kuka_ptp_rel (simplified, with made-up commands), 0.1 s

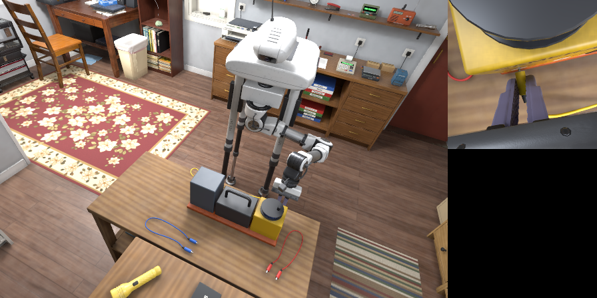R joints -92 81 69 120 96 91 159, 663 233 922, 40 -3 -92, -8 -100 0, 11. Torso joints 548. Base. Camera 1344 147 1807, -71 -19 -68, -34 94 9

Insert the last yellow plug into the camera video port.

PTP_REL {A1 -0.05, A2 0.01, A3 -0.05, A4 0.06, A5 -0.04, A6 0.01, A7 -0.01}
GRIP(0.0)
